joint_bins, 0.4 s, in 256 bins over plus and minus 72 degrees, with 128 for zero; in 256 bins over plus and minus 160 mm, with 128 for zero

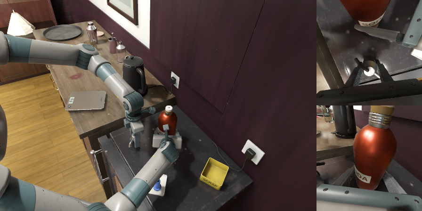R joints 27 14 -28 76 -115 49 -49, 726 -17 51, 45 73 -51, 85 -53 0, 89. L joints 67 16 -95 90 -113 80 73, 560 11 41, 0 0 -100, -9 -100 0, 49. Torso joints 908. Base. Camera 327 -573 855, 38 63 -68, 87 -49 4

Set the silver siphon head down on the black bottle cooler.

128 128 128 128 128 128 128 157 126 127 127 125 126 126 127 78 128 128 128 128
